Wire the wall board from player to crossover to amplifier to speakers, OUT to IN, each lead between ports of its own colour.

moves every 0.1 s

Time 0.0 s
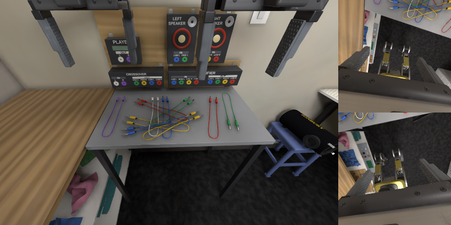C541 R527522301500600500600500509110e593481277 L467523315500600500600500509110e411481272 E495541

hold
L501500500
L503501500500499498500
L507502500499498495500
L511504499499498493500
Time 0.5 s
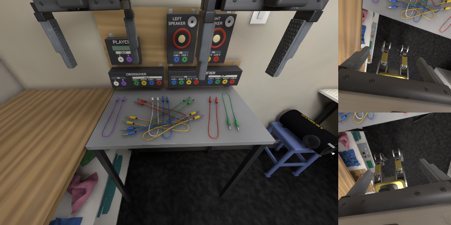C541 R527522301500600500600500509110e593481277 L468523315503600500599497511110e410482272 E495541

L516505499498497490500
L521505498497495487500
L525504497496493484500
L529502496495492482500
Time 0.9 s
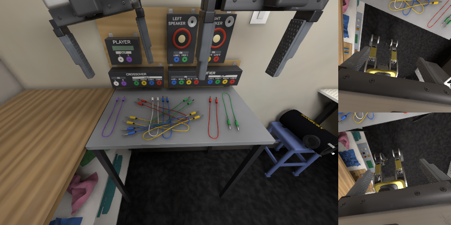C541 R527522301500600500600500509110e593481277 L477525314522597497596479518110e408485274 E495541

L532499495494490479500
L534495494491488476500
L534490495488486474500
L534485496486484473500
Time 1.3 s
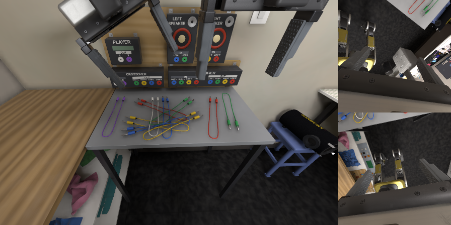C541 R527522301500600500600500509110e593481277 L491523312555583491579452539110e404492276 E495541

L533478497483483472500
L529472499479482470500e487524505
L524467504476480469500e485527504
L516463509472479469500e485527502
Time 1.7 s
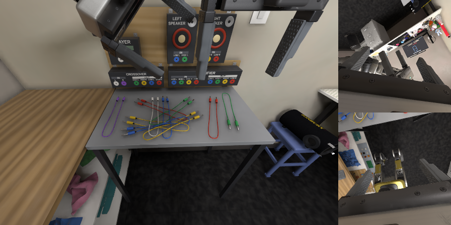C541 R527522301500600500600500509110e593481277 L504512312587549491539443572110e398501278 E495541

L508460514469479468500e485527500
L499459520466479467500e485527498
L489461527464480467500e485527496
L479466533462480467500e486528495
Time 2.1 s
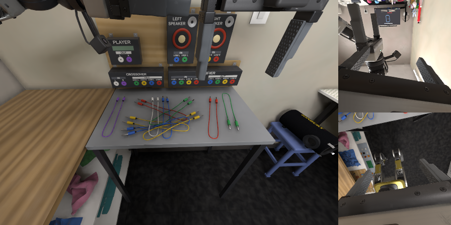C541 R527523301500600500600500509110e593481277 L504494320600502509492481598110e391513277 E495541

L470473538459480467500e486528493
L461481541458481466500
L454492543458481466500
L448505543458481466500
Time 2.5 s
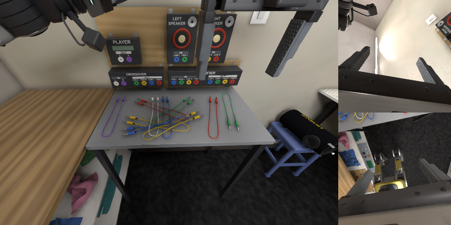C541 R527522301500600500600500509110e593481277 L488486337584471546472551582110e385524273 E495541

L444516540459481467500
L441528535460481467500
L440538529461481467500
L440546522462480468500
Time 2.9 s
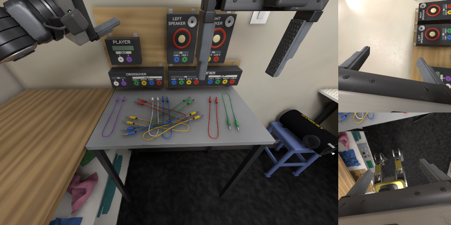C541 R527522301500600500600500509110e593481277 L463497353551477583495596529110e380534266 E495541

L442553513463479469500
L445559504463478469500
L447562495464477469500
L450563486464476469500
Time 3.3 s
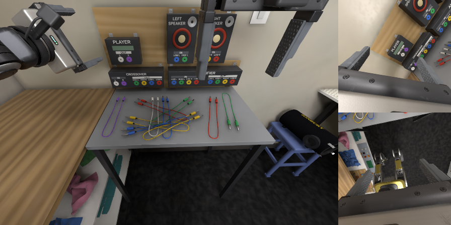C541 R527522301500600500600500509110e593481277 L439522355518513597540589481110e376538258 E495541

L455561478465475470500
L463555472468475471500
L470547469472475474500e495495486
L477539467475476477500e495494487
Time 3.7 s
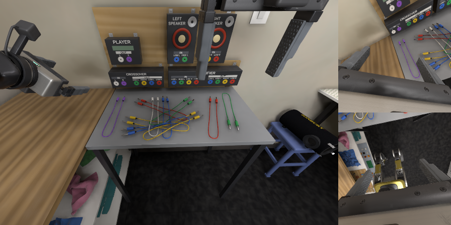C541 R527522301500600500600500509110e593481277 L422546343499554584582549470110e373538250 E495541

L482531468478478479500e495494487
L486525470481480482500e495494487
L489521472484482485500
L492517474486483487500
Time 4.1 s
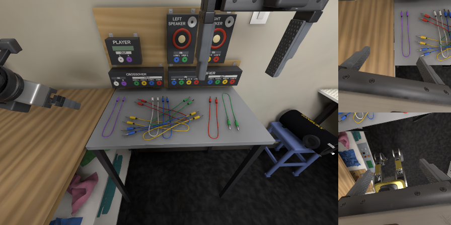C541 R527523301500600500600500509110e593481277 L416558330494577564598517488110e371536244 E495541

L494513478487486489500
L495509482490488491500
L496507485492491493500
L498505489494494496500
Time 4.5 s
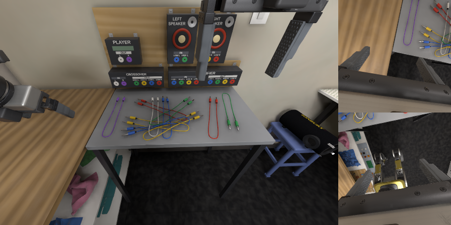C541 R527523301500600500600500509110e593481277 L413563321496587550600502505110e371535241 E495541

L499502494496496498500
L500501497
L500500499
L500500500500500500500
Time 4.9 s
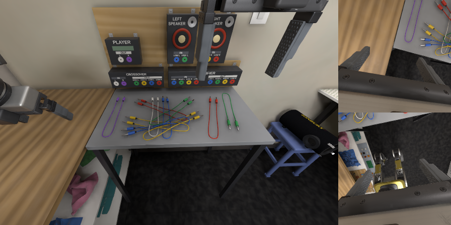C541 R527523301500600500600500509110e593481277 L413563320496588547600500509110e371535241 E495541

hold
R500500500500500500460
R506501504501500500460
R514502509502500501460
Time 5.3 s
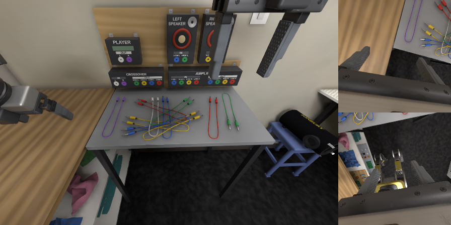C541 R529523302500600501600500509070e594482277 L413563320496588547600500509110e371535241 E495541

R525507515506500502460
R534512520512500503460
R537514520516500503486
R535513518517501503500
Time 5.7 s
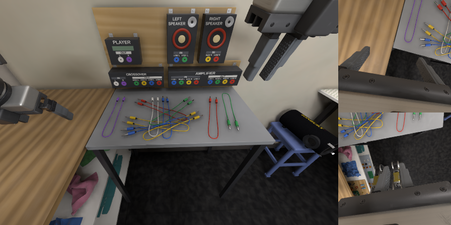C541 R543528310496598519600503509023e607491272 L413563320496588547600500509110e370535241 E495541

R534514518518501501500e531529477
R536516519517500499500e528531477 Le500497498
R532515516512500499500
R525513512507501499500
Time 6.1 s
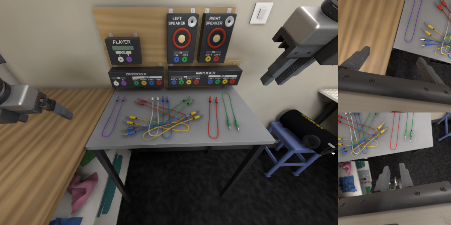C541 R557534317496592539600501509023e619504263 L413563320496588547600500509110e370534241 E495541

R514509507
hold
hold
hold
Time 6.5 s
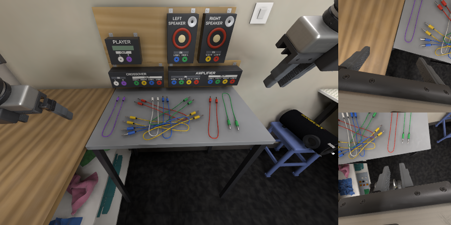C541 R559536318497591541600500509023e621507261 L413563320496588547600500509110e370534241 E495541

hold
B500500498
B500500488
B500500472
R501500499 B500500455
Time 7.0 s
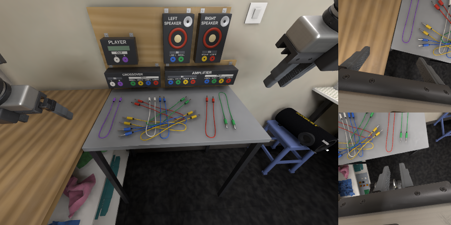C541 R559536318497591541600500509023e621507262 L413563320496588547600500509110e371534241 E495541

R502500499 L501500501 B500500443
L501500501 B500500436
B500500434
B500500437
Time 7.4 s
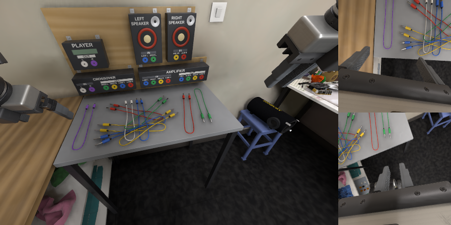C541 R559536318496591541600500509023e621507261 L413563320496588547600500509110e371534242 E495541

B500500446
B500500459
B500500476
R499500501 L499500499 B502500492
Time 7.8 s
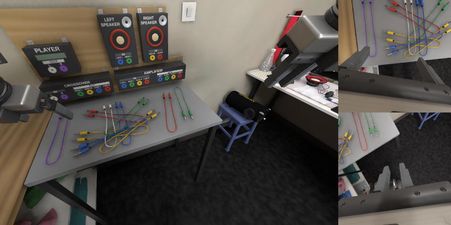C541 R559536318496591541600500509023e621507261 L413563320495588546600500509110e370534242 E495541

B510500500
B522500502
B535500501
B547500500
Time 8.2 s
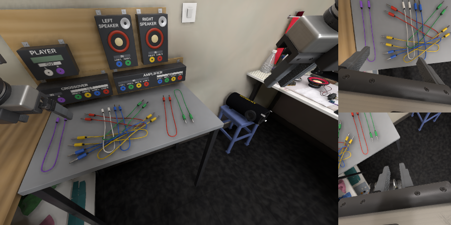C541 R559535318496591541600500509023e621507262 L413563320496588547600500509110e370534241 E495541

R499501501 B555500500
B560500500
B562500500
B562500500
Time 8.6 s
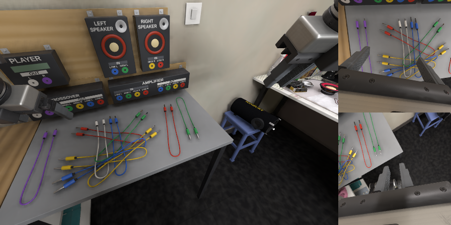C541 R559536318497591541600500509023e621507262 L413563320496588547600500509110e370534241 E495541

B559500500
B553500500
B543500501
B532500501
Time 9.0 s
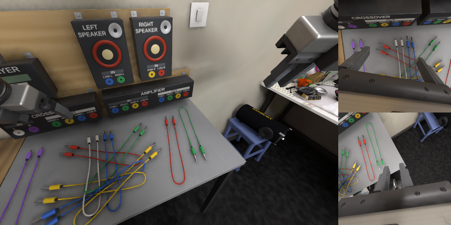C541 R559536318497591540600500509023e621507261 L413563320496589546600500509110e370534241 E495541

B520500500
B507500501
B500500511
B498500527
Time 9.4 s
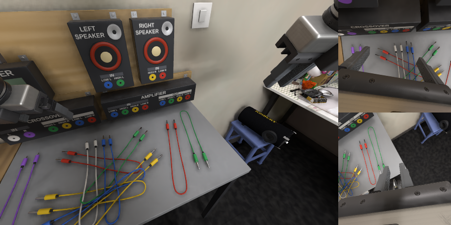C541 R559536318496591541600500509023e620507262 L413563320496588547600500509110e370534241 E495541

L499500499 B500500544
R499500502500499500500 L498501500 B501500556
R499500501 B501500564
R499500500 B500500565
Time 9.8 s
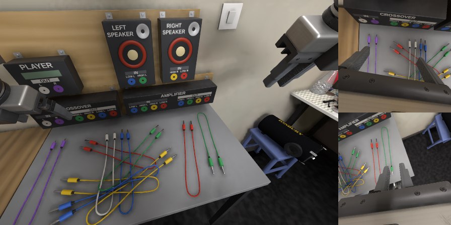C541 R559536318496591541600500510023e621507262 L413563319496588547600500509110e370534241 E495541

L500500499 B500500561
B500500551
B500500537
R501500500 L501500501 B500500519
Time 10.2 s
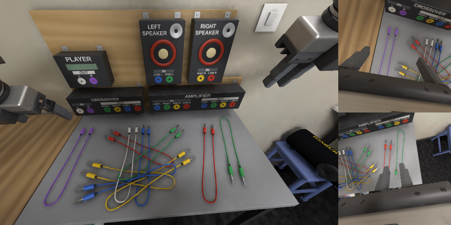C541 R559536318496591541600500510023e621507262 L413563319496588547600500509110e370533240 E495541

R501500499
R502500499 L501500501
hold
hold
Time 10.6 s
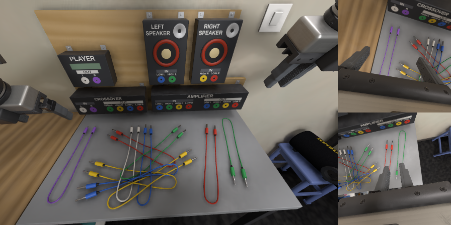C541 R559536318496591541600500510023e621507261 L413563320496588547600500509110e370534241 E495541

hold
E505507
E514522
E522535
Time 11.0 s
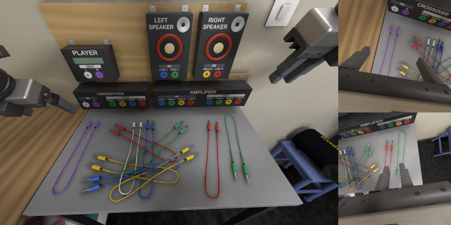C544 R562535317497591541600500506023e622506258 L416562323497588547600500506110e371533246 E496543

E521533
hold
hold
hold
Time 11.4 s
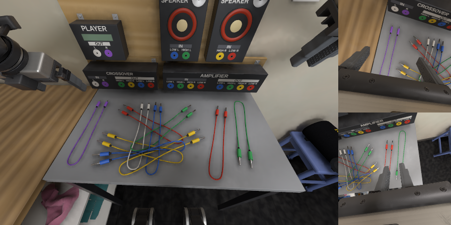C549 R567533314500591541600500500023e623505252 L422560329500588547600500500110e372531255 E500549

hold
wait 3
B501500504
B503500516
B506500533
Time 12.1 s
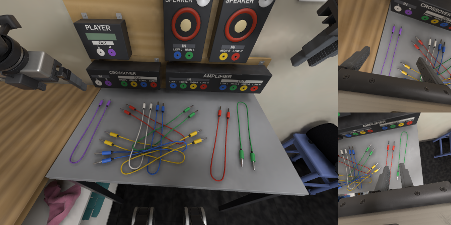C549 R567533314500591541600500500023e623505250 L422560329500588547600500500110e372531256 E500549

R499500501 L499501500 B509500548
B512501559
L499500500 B513501566
R499500501 L499500500 B514501569
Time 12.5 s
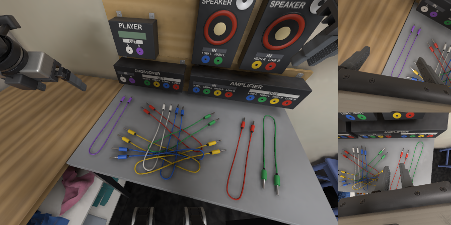C549 R567533314500591541600500500023e624504248 L421560329500588547600500500110e373531257 E500549

R499500500 B513501569
B512501564
B510500554
B508500542
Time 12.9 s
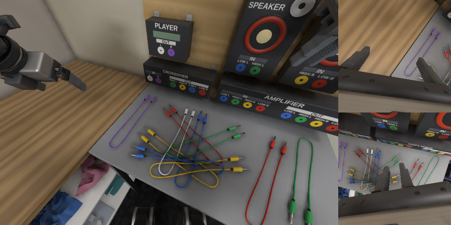C549 R567533314500591541600500500023e624504250 L421560329500588547600500500110e373531256 E500549

R501500499 B505500527
R501500499 L501500500 B502500512
R502500499 B500500509
B500500516
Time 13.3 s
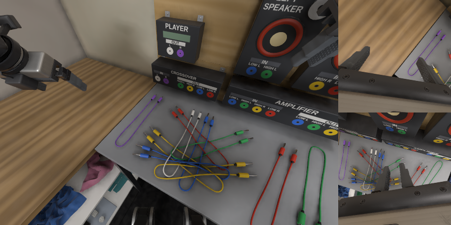C549 R567533314500591541600500500023e623505251 L422560329500588547600500500110e372531255 E500549

B500500520
B500500512
hold
hold
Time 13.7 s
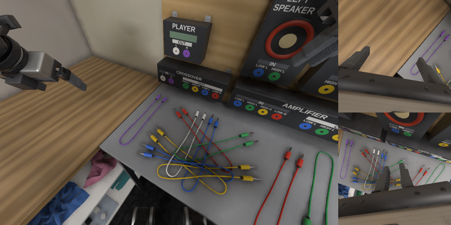C549 R567533314500591541600500500023e623505252 L422560329500588547600500500110e372531254 E500549

R500500500
hold
hold
R495508501499500500500 L509500497500500500460
R489517501498501500500 L519501494499499500460
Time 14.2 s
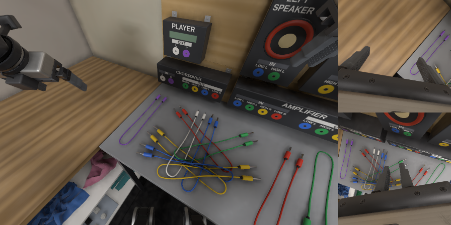C549 R566534314500591540600500500023e623505252 L423560328500588547600500500110e372531255 E500549

R484529501494503500500 L532506491497497499460
R481538501489504500500 L542512488496495498460
R481540501486505501500 L547516487494493497460
R482537501485506501500e485491527 L547517486491491496482
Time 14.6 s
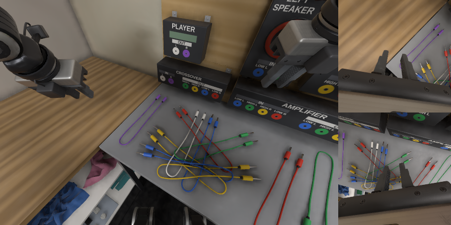C549 R559549314502596527600500495023e619502262 L440565324499591541600498507030e378535269 E500549

R484533500485506502500e483492526 L545517486489490495500
R485531500484506502500 L543516487489490494500
R485531500484506502500 L541516487488490493500
R485532500485505502500 L539514488487491493500e526508525
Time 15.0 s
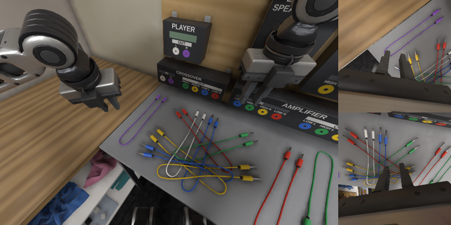C549 R552563315501600503599500485023e611500274 L459572318502597526597492523023e391540286 E500549

R484533499485505503500 L537513488487492493500
R483535499485506504500 L536513489487492492500
R482539498487506503500 L535514489487492492500
R481541496489504503500e484517523 L535513489488493492500
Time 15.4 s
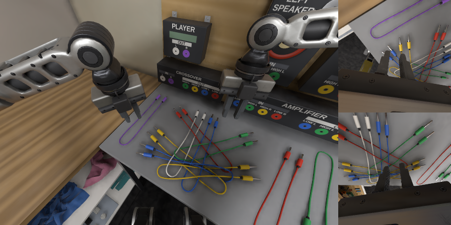C549 R545579314496598481597500477023e604506285 L474578313511599507592488537023e401544293 E500549

R485533493494502502500 L538514489488494491500
R490521492498501501500 L541515488488494491500
R496510495 L543516486489495492500
R499503499 L543517485491496493500
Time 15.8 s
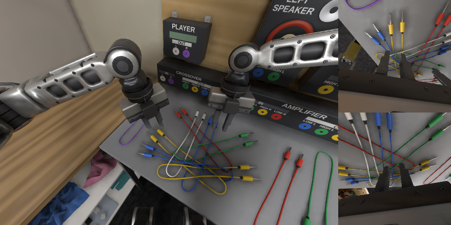C549 R540589311494597475597500475023e601510290 L492585307523597491587484547023e412552297 E500549

L533516487495498495500
L521512490498499497500
L510506495
L503502498
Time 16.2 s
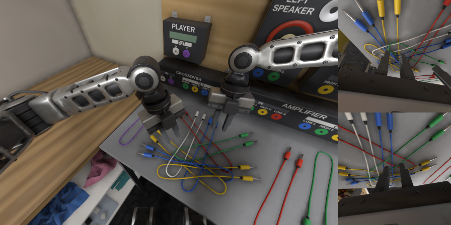C549 R540589311494597475597500475023e601510290 L502590303528595486585483550023e419557298 E500549

hold
hold
L498497509500501501500
L496494520501502502500
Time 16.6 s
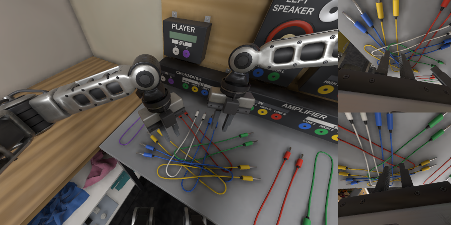C549 R540589311494597476597500475023e601510290 L502589306527595486586483549023e419557298 E500549

L492496533504507504500
R499499501 L489500543508513507500
R495495505 L488502548512518510500
R490491511502501500500 L487504547515522511500
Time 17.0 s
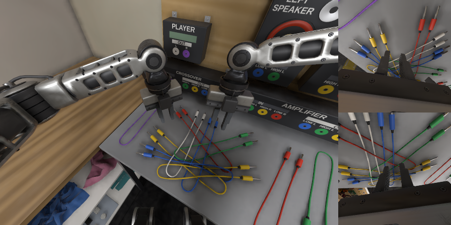C549 R538588313494597476597500475023e600510290 L497589324513599495595488528023e423550302 E500549

R483489522507503500500 L487505545517524509500
R478489532513504500500 L488506542518525508500e500486504
R476492538520507500500e481486507 L489506541519525505500e494489501
R477495539524509499500 L488506542520526502500
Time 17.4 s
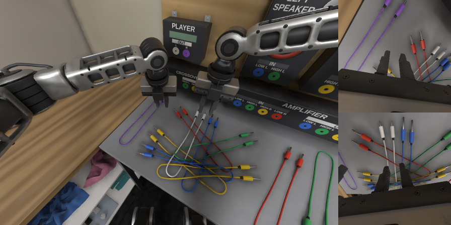C549 R529584327493600499594506468023e593506294 L492591343506598519599496489023e423544304 E500549

R477497539525509499500 L487507544520526500500
R476498539524509499500 L488510545518525498500
R477502540521509498500 L488514546515521496500
R479505538516507498500e467499513 L488517544512516496500
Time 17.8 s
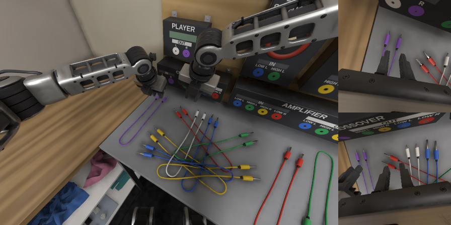C549 R519584344498595532590516459023e582502298 L487596362519590538590500455023e417546301 E500549

R484510527509504499500e475504511 L491517532507510497500
R491512516e485508508 L496515519
R497509507e494506504 L499510508
hold
